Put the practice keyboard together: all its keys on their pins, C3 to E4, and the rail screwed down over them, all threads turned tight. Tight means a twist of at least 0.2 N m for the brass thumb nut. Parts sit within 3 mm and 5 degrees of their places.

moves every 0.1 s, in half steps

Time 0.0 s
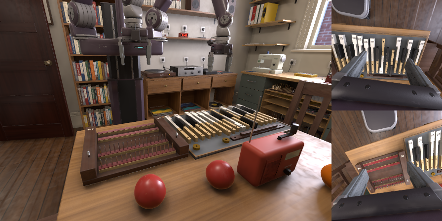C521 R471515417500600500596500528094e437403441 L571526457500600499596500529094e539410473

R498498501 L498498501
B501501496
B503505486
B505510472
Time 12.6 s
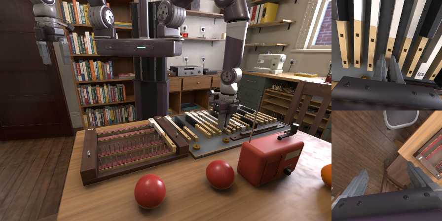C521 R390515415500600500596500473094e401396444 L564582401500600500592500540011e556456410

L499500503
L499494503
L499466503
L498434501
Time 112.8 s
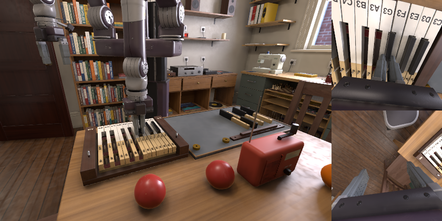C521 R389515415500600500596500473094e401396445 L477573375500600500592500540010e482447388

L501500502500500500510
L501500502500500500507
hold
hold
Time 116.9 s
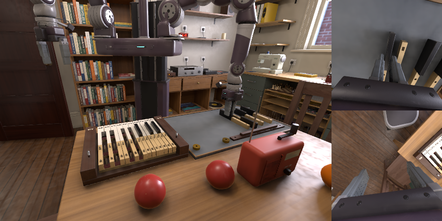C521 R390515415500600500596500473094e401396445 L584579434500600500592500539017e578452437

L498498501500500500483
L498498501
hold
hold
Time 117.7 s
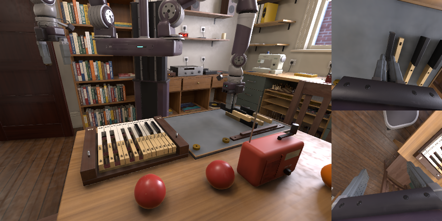C521 R390515415500600500596500473094e401396445 L584567434500600500592500539010e576443437

Re502500504 L463416481e478418480
Re502500504 L434444465e471444457
L410472453
L401490448
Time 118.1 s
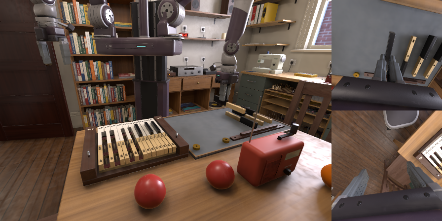C521 R390515415500600500596500473094e401397445 L569556426500600501592499539010e570430428

L398498447
L397500446
L398500447
L400498447
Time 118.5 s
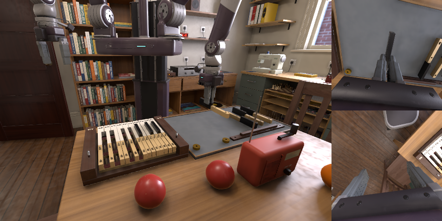C521 R390515415500600500596500473094e401397445 L548557414501600501592499539010e556431410

L398498447
L398500447
L399500449
L399500449
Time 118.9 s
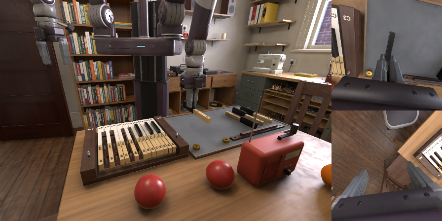C521 R390515415500600500596500473094e401397445 L526557403501600501592499539010e533431394

L401500448
L401500448
L400500447
L400500447
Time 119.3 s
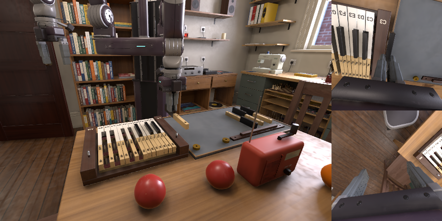C521 R390515415500600500596500473094e401397445 L505557391501600500592499539010e507431388

L401500446500500500500
L403500445
L401500446
Re499502498 L401500446e433512519
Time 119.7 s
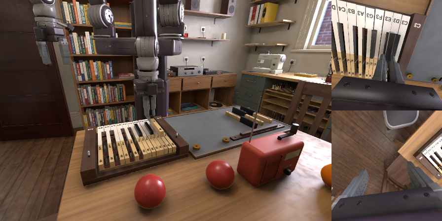C521 R389515415500600500596500473094e401397445 L484558381500600501592499540010e488431388

L411506447e444520518
Re499502498 L428518458e456532507
L454522477
L478512489
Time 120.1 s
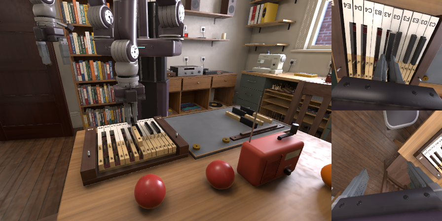C521 R389515415500600500596500473094e401397445 L470561373501600501592499539010e479437390

hold
hold
L501498502498500501500
hold
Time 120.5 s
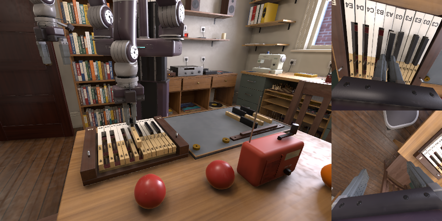C521 R389515415500600500596500473094e401397445 L470561373500600500592500539010e478437390

hold
L504508503
L505518502
L504520503
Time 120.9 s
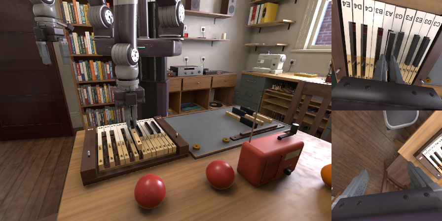C521 R389515415500600500596500473094e401397445 L471564373500600500592500539010e478439390

L501520502
L501522502
L501526502
L501528502
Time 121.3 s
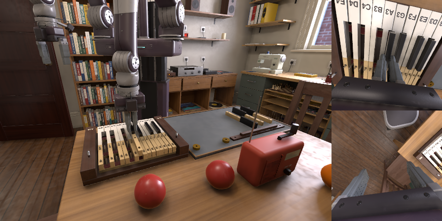C521 R389515415500600500596500473094e401397445 L471569373500600500592500539010e478444389

L501530502
L500518500
hold
hold
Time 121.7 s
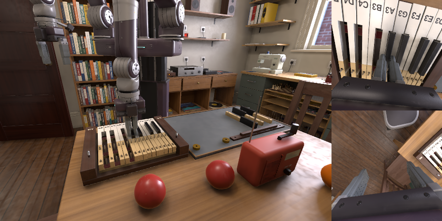C521 R389515415500600500596500473094e401397445 L470573373500600500592500539010e478448388

L501500502500500500510
L501500502500500500507
hold
L501498502
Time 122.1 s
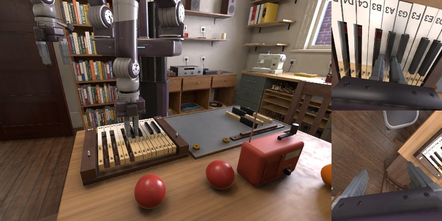C521 R389515415500600500596500473094e401397445 L470573373500600500592500539017e478448388

L501492502
L504466503500498500500
L512442505500492500500
L541448517500472500500
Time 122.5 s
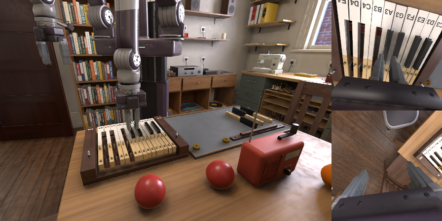C521 R389515415500600500596500473094e401397445 L471566373500600500591500541017e479442389

L574466529500448500500
L594484537500434500500
L600494540502430499500
Re500500500 L603498541502428499500e580494481
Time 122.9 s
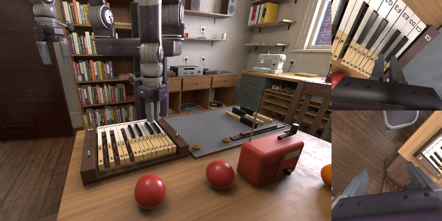C521 R390515415500600500596500473094e401397445 L492562380500600500560500580017e492436388

L603498541500428500500e589496485
L601500542500426500500e594500494
L601500542502426499500e599502504
L603498541502428499500e601502512
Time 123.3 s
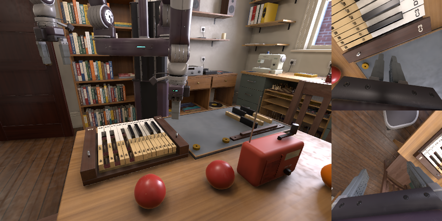C521 R390515415500600500596500473094e401397445 L514562388499600500510500599017e512436387

L602498539499428498500e603502520
L600498540501428497500e603502529
L602498539501428497500e603502536
L602500539501428497500e600500545
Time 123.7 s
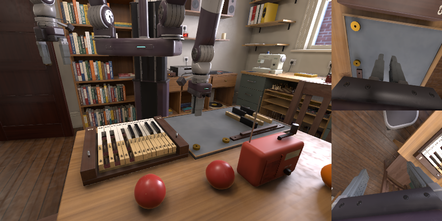C521 R390515415500600500596500473094e401397445 L536562396499600500459500591017e535435393

L602500539501428497500e594500550
L602498539501428497500e588500555
L600498540501426497500e581500559
L600498540501426497500e573502561
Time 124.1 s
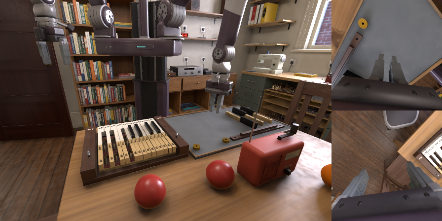C521 R390515415500600500596500473094e401397445 L558562404499600500418500557017e555436405

L602498539501428497500e566502560
L602498539501428497500e558504560
L600500540500428500500e553506558
Re500500500 L598500541500428500500e548512556
